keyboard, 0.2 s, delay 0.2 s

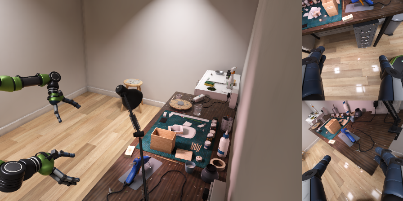R -283 644 727, 73 52 44, 35 28 -90, 108, tips 0 -64 146, 12 62 147, -12 62 147. L -459 654 1215, 68 71 -19, -50 25 -83, 126, tips 0 75 145, 12 -74 147, -12 -74 147. Camera 1601, 2 41 91, 100 -6 0

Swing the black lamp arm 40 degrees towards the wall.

R> d18 r17 s2 k4 q2 l6 x33 thumb 0 7 0 index 0 -7 0 middle 0 -7 0
